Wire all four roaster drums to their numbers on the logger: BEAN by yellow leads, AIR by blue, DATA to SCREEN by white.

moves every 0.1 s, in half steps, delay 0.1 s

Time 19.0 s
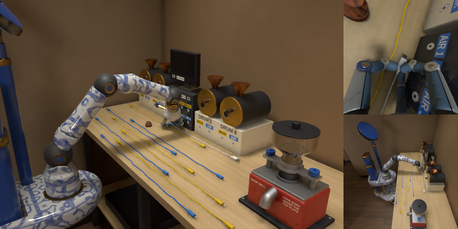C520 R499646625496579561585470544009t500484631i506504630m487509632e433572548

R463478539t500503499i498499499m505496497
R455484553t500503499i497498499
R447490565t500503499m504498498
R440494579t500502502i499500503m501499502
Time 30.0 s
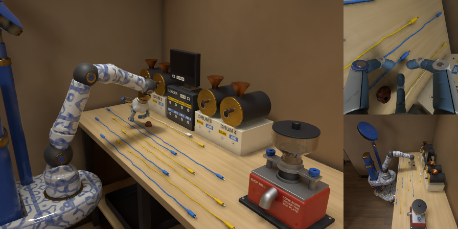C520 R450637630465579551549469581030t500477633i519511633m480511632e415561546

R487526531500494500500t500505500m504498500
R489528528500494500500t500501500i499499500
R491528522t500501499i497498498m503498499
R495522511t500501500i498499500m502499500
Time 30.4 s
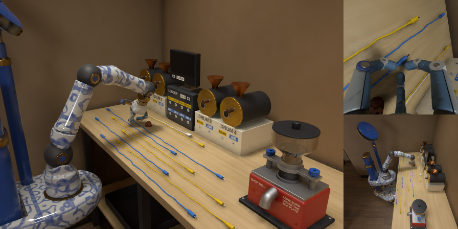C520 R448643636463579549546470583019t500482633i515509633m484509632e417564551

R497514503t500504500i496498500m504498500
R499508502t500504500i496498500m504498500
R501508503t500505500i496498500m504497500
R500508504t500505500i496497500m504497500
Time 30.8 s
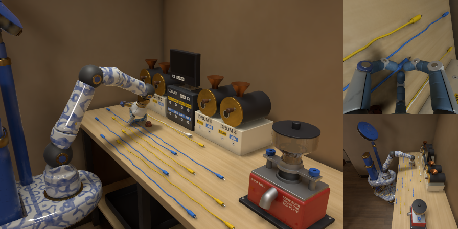C520 R447646637463579549546470584012t500485633i511507633m488507632e418564552

R501508503t500505500i496498500m504497500
R501508503t500502500i500500501m504498500
Rt500503498i496498497m504498497
Rt500504497i494496496m505497496
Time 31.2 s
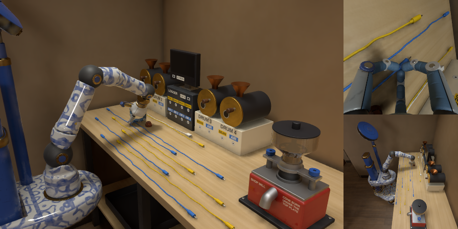C520 R447646637463579549546470584007t500488633i509506633m491506633e418565552

hold
Rt500505497m505496496
Ri495497498m506496496
hold
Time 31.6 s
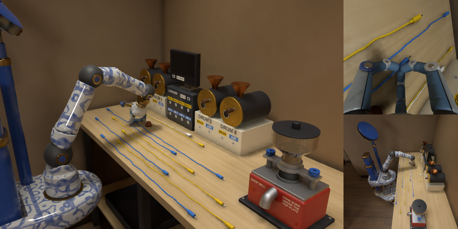C520 R447646637463579549546470584004t500488633i506503630m492506633e418565552

Rt500506496i496498498m507495494
hold
Rt500507496i494498497m508494493
hold
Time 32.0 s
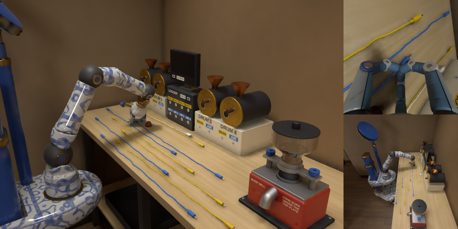C520 R447646637463579549546470584001t500489632i505502630m492505633e418565552

R501500503t500508496i493497496m509494493
R501490503
R501480503
R499472502t500506496i495497497m509494494
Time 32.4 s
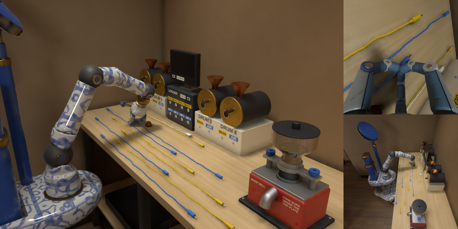C520 R447645637463579549546470584001t500490633i505502630m492506633e418564552

R500478500i495498497m508494494
R500490500
R500496500
hold
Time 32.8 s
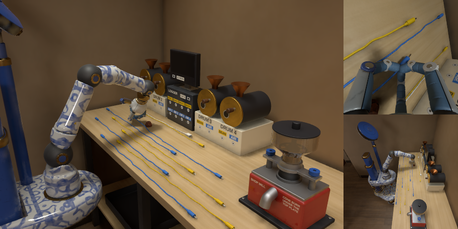C520 R447641638463579549546470583001t500490633i505502630m492506633e417564551

hold
hold
hold
R501484498
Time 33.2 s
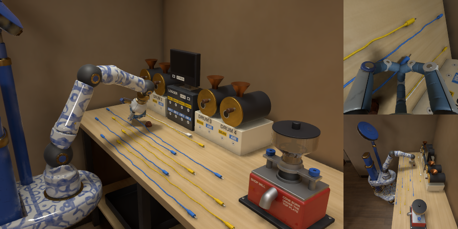C520 R447641638463579549546469583001t500490633i505502630m492506633e417564551

R503468497
R508458490502510501500
R513456484503520499500
R523452470503532499500
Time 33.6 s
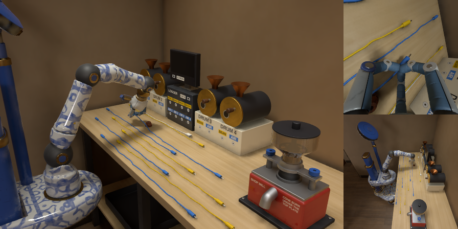C520 R448635637465579551549469582001t500490633i505502630m492506633e415562549

R536454459503544499500
R547462448503550499500i495497497
R554472442505554498500t500507495i494497496m509494492
R558482437505556498500t500508495i493496495m510493492
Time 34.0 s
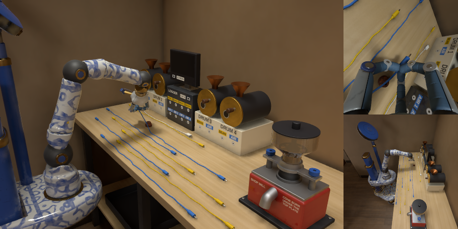C520 R456626629482578560570467563001t500490633i505502630m492506633e406557541

R559490435504556500500m511493491
R563496437504556500500
R563498437504556500500t500508494i492496495
R564502440504554500500
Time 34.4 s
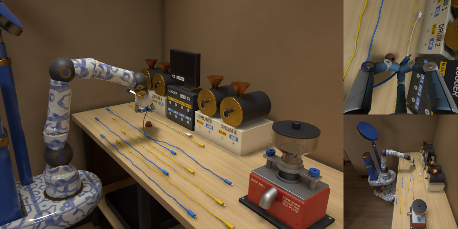C520 R470623615510575565590465527001t500490633i505502630m492506633e396554533

R566508445504554500500
R571516449506556502500
R571520458506556502500
R570528470506554500500
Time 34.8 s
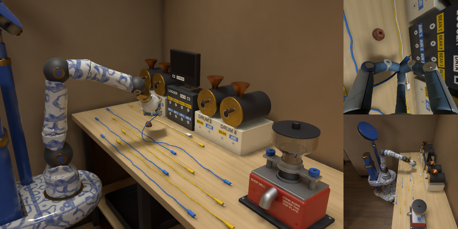C520 R485625602535573559593466487001t500490633i505502631m492506633e393554531

R568536482506552500500
R558538496504546502500
R549536507504538502500
R533530514503522499500
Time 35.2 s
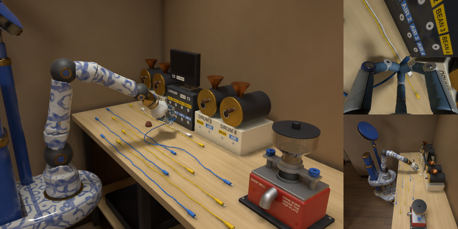C520 R500632597554571544582469451001t500490633i505502631m492506633e399555534

R523522512501508498500
R512514507t500507495i493497496m509493492
R504508506t500506496i495497497m508494494
R501504503
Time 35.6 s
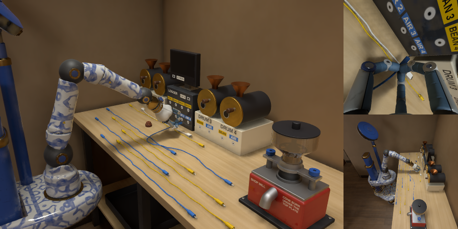C520 R506637599559571540576469443001t500490633i505502631m492506633e405556539

hold
hold
hold
hold
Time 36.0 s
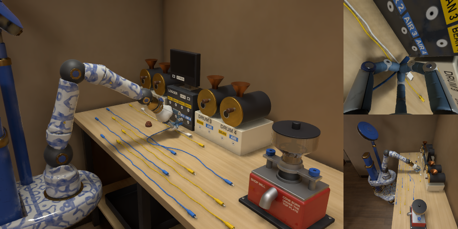C520 R506637599559571540576469443001t500490633i505502631m492506634e405557539

R506498507499500502500
R512496513498502506500
R515494517495502507500
R514494514496502505500
